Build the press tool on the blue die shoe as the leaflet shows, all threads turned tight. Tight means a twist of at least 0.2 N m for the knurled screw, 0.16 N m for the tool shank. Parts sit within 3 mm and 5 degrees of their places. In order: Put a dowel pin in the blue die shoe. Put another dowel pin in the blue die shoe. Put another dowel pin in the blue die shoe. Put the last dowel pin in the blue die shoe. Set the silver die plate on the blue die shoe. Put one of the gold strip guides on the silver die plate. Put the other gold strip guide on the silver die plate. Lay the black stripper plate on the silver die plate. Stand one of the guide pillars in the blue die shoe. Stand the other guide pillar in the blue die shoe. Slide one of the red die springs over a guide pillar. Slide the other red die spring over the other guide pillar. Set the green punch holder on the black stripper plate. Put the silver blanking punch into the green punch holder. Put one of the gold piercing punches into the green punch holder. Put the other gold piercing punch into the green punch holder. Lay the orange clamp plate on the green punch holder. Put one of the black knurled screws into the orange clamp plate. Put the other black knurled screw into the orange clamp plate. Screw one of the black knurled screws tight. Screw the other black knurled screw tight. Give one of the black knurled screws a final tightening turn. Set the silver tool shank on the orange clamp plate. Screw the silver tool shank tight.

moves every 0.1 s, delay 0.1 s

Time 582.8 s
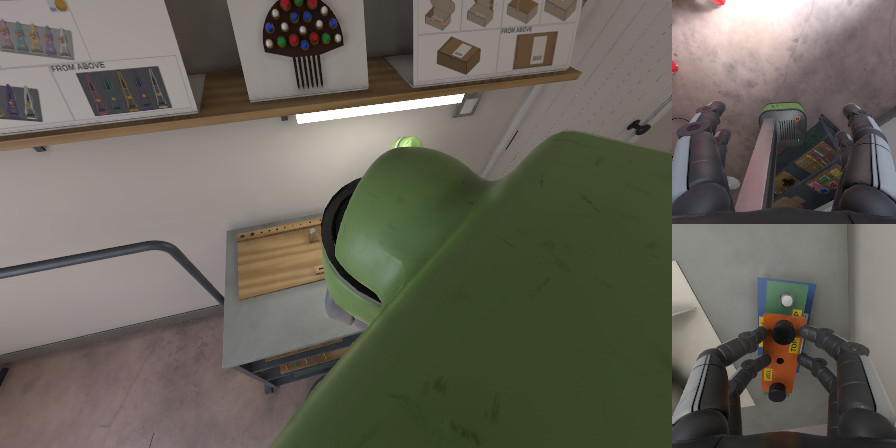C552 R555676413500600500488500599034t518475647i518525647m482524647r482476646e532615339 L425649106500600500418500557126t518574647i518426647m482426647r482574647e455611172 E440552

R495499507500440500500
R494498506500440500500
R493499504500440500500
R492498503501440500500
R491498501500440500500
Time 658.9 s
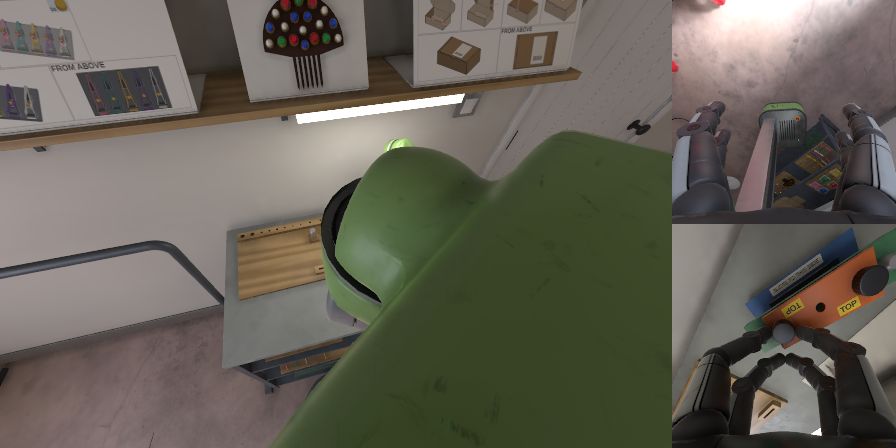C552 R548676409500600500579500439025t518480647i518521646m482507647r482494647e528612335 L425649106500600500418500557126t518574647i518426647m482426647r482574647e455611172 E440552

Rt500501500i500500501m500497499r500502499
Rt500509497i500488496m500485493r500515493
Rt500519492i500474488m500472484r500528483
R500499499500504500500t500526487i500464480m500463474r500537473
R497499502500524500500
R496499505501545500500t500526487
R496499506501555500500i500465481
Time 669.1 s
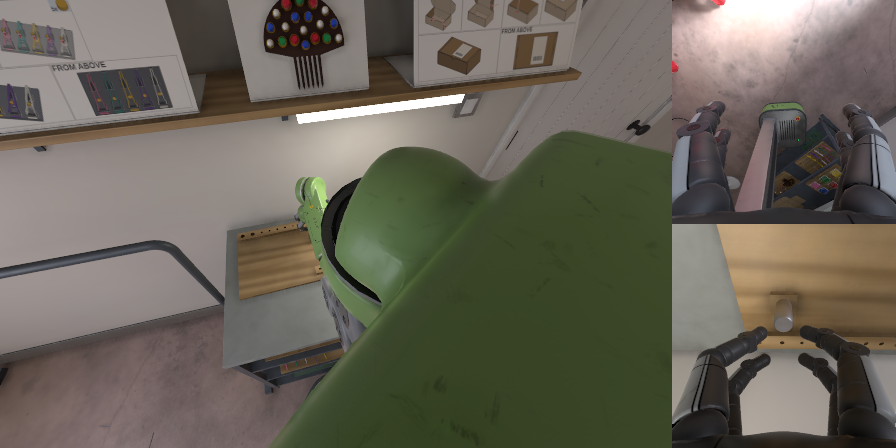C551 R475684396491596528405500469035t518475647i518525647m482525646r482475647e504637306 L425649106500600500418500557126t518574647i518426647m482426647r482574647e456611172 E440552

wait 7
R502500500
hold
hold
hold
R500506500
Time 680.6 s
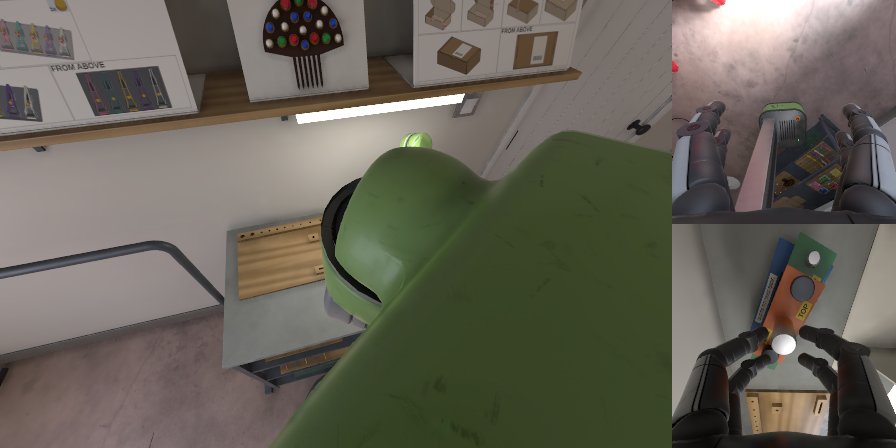C552 R559672410498600499540500408033t518476647i518525646m482525646r482475646e534610337 L425649106500600500418500557126t518574647i518426647m482426647r482574647e455611172 E440552

R506500494501447499500
R507500495500447500500
R508499496500447500500
R508499498500447500500
R507499500500450500500t500503500i500498500m500498500r500502500
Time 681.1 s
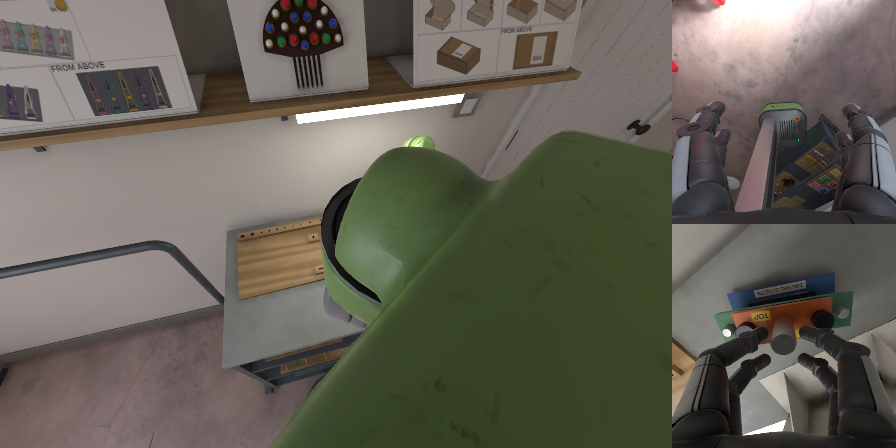C552 R562672407500600500599500483033t518476647i518525646m482525646r482475646e535609335 L425649106500600500418500557126t518574647i518426647m482426647r482574647e455611172 E440552

R504499500500468500500t500508500i500492500m500492500r500508500
Rt500512500i500488500m500489500r500512500
R500499499t500505500i500492500m500492500r500508500
Rt500503498i500496498m500497498r500503498
Rt500506496i500490495m500494496r500506496
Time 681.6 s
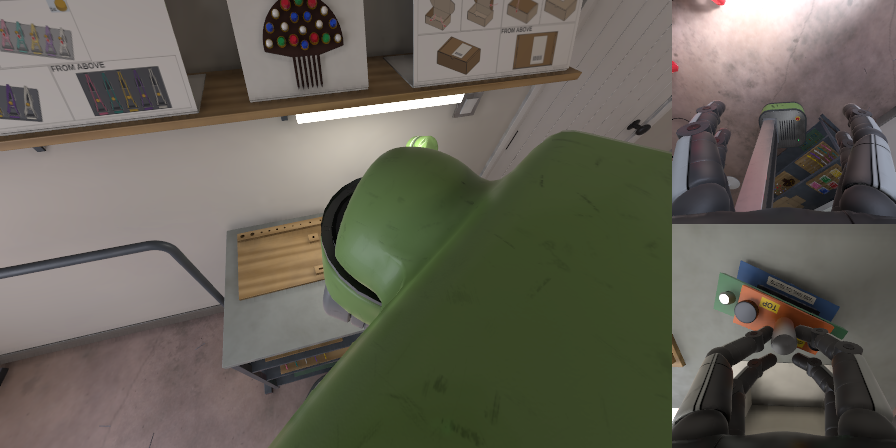C552 R564672407500600500595500531021t518482648i518519647m482516646r482485647e536607335 L425649106500600500418500557126t518574647i518426647m482426647r482574647e455611172 E440552

R500500499500504500500t500510495i500486494m500491495r500509495
R496499499500525500500i500487495m500492497
R493498498500547500500t500511496i500486495m500494498r500507498
R491498500500558500500t500511497r500503500
R491498502500560500500m500498500r500502500
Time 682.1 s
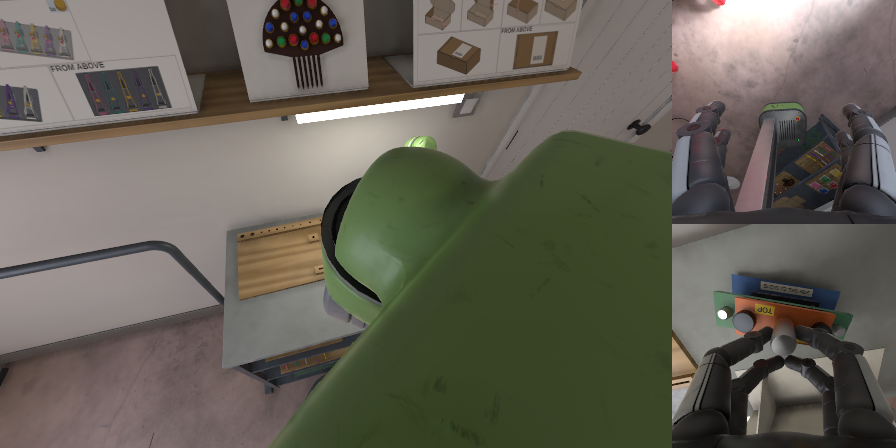C552 R562672407500600500600500495020t518482646i518518646m482507642r482493642e535608335 L425649106500600500418500557126t518574647i518426647m482426647r482574647e455611172 E440552

R492498504500560500500
R493499505501560500500
R495499506501560500500
R497498507500560500500
R499499508500560500500
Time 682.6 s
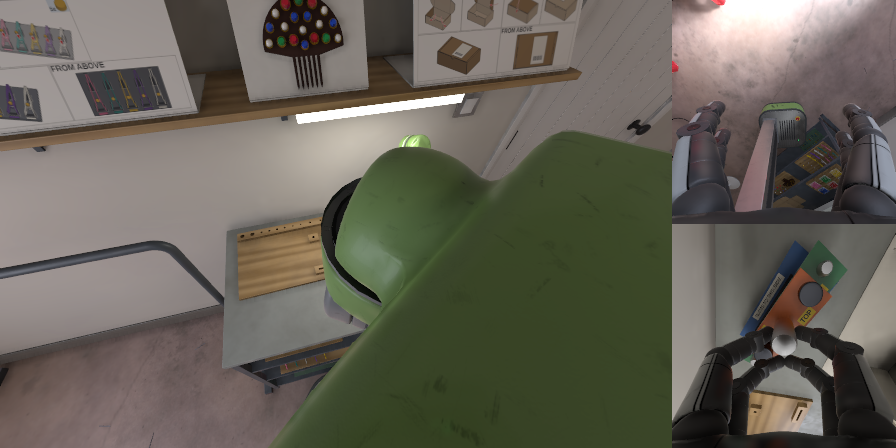C552 R559672410500600500540500408020t518483646i518518646m482507642r482493642e534611336 L425649106500600500418500557126t518574647i518426647m482426647r482574647e455611172 E440552

R501499508500561500500
R502498507500561500500
R504498506500560500500
R506499505500560500500
R507498504500561500500
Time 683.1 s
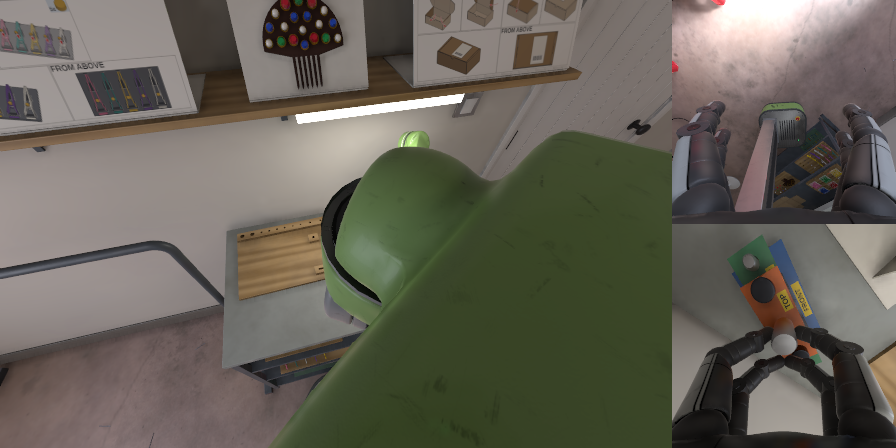C552 R559672414500600500436500424020t518483647i518519646m482507642r482493642e535609341 L425649106500600500418500557126t518574647i518426647m482426647r482574647e455611172 E440552

R508498502500561500500
R508498500500560500500
R509498498500560500500
R508498496500560500500
R507498495500560500500
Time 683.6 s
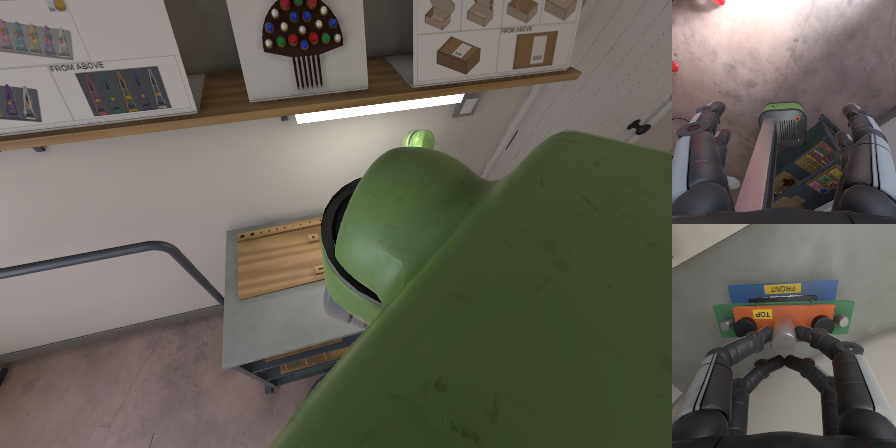C552 R564672415500600500403500525020t518483647i518519646m482507642r482493642e537607343 L425649106500600500418500557126t518574647i518426647m482426647r482574647e455611172 E440552

R506498493500560500500
R505498492500560500500
R503498491500560500500
R501498490500560500500
R499498490500561500500
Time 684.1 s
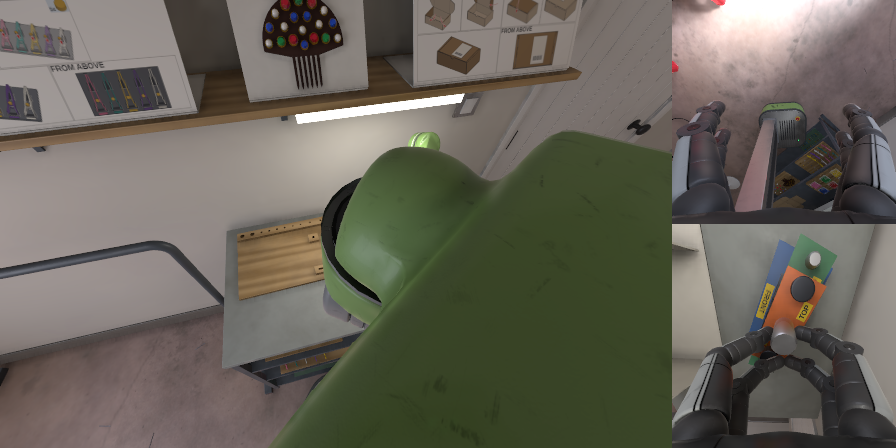C552 R567672412500600500479500598020t518483647i518518646m482507642r482493642e538610340 L425649106500600500418500557126t518574647i518426647m482426647r482574647e455611172 E440552

R497498490500561500500
R496498492500556500500
R497498495500535500500
R499498497500513500500
R500498499
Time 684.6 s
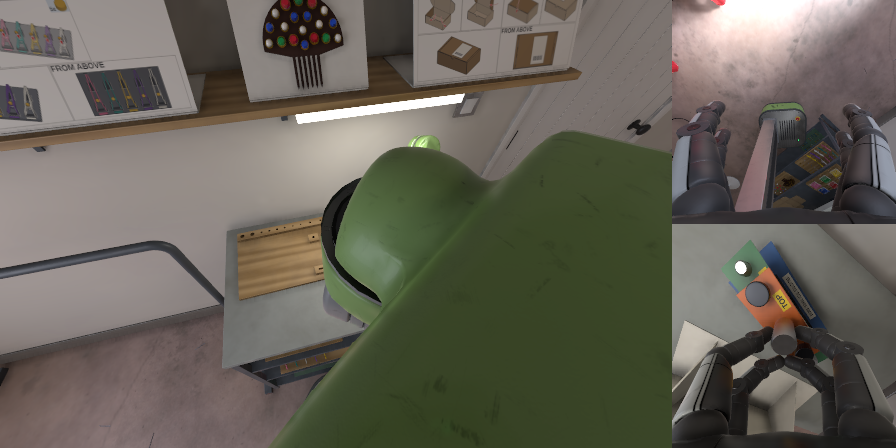C552 R566672408500600500569500573020t518483647i518519646m482507642r482493642e537615337 L425649106500600500418500557126t518574647i518426647m482426647r482574647e455611172 E440552

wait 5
Rt500507497i500491497
Rt500502500i500498500m500499500r500501500
Rt500499500i500501500m500501500r500499500
Rt500499500i500502500m500502500r500498500
Rt500499499m500503500r500497500
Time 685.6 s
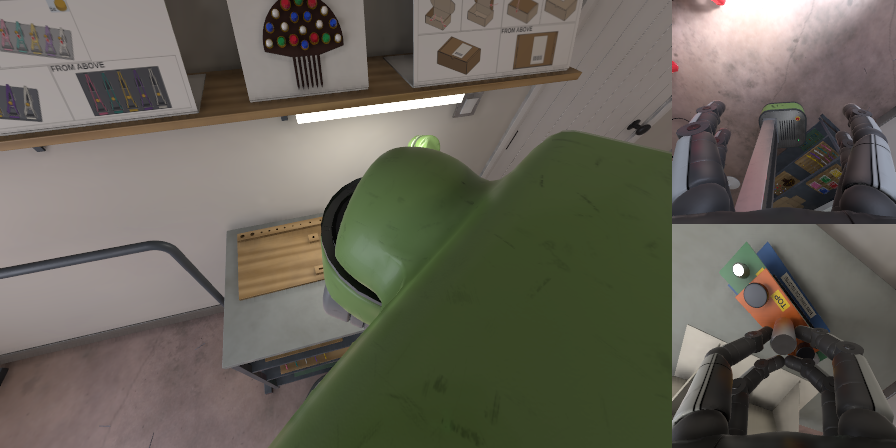C552 R566672408500600500570500571022t518481647i518519647m482508643r482493643e537615337 L425649106500600500418500557126t518574647i518426647m482426647r482574647e455611172 E440552

Rt500498499i500503499m500503500r500497500
Rt500494500i500506500m500509502r500490502
Rt500495500i500504500m500511503r500488503
Rt500497500m500511503r500488503
Rm500508502r500492502
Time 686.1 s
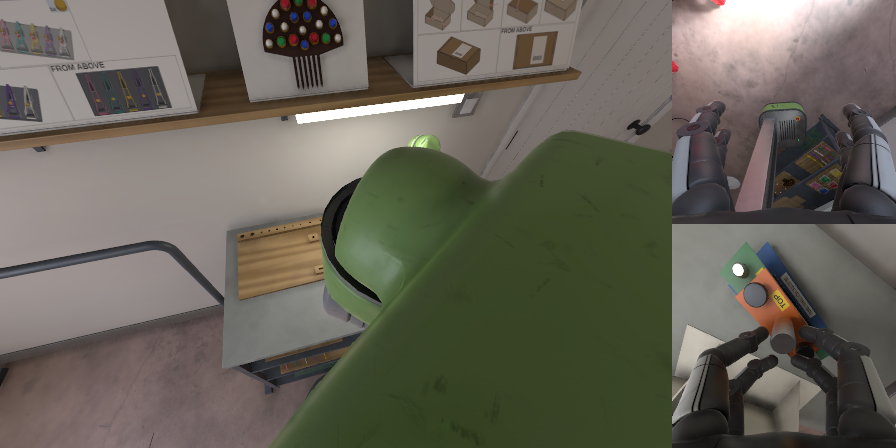C552 R566672408500600500570500571033t518475647i518524646m482517645r482483645e537615337 L425649106500600500418500557126t518574647i518426647m482426647r482574647e455611172 E440552

R500499499500493500500m500505501r500495501
R502499502500471500500m500503501r500497501
R504499506500450500500
R503499508500441500500
R501499508500440500500
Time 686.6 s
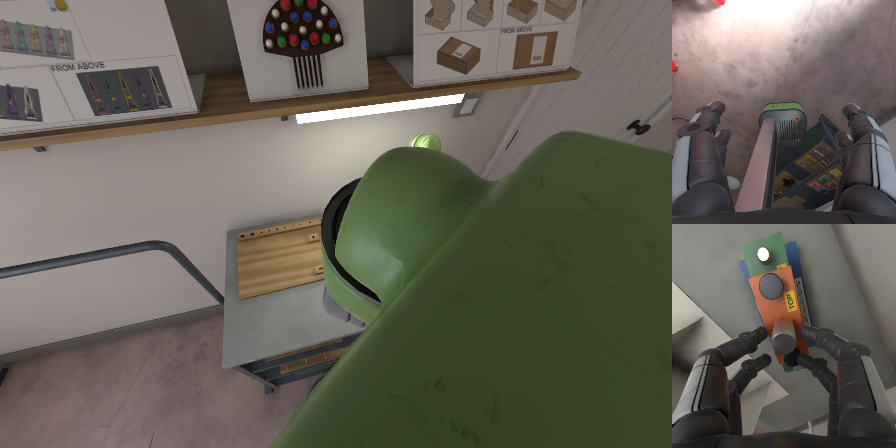C552 R567672410500600500526500596033t518475647i518524646m482524647r482476646e538613338 L425649106500600500418500557126t518574647i518426647m482426647r482574647e455611172 E440552

R499499508500440500500
R497499508500440500500
R495498507500440500500
R493498505500440500500
R491498504500440500500
